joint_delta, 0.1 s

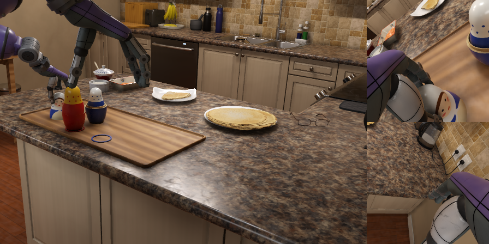R joints 42 116 23 117 112 -79 35, 376 -311 355, 0 0 -100, 100 0 0, 96, tips 15 -12 123, 21 106 124, 4 106 125, -13 107 122. L joints 81 114 -70 115 69 -46 51, 358 552 78, 0 0 -100, -84 -55 0, 46, tips 15 -15 125, 24 -75 125, 6 -76 125, -10 -40 65. Torso joints 435. Base. Camera 247 -991 523, 35 88 -33, 93 -36 4

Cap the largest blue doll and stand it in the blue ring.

L500500506499505495497484t501481497i499510498m500510497r500500497 B500500500
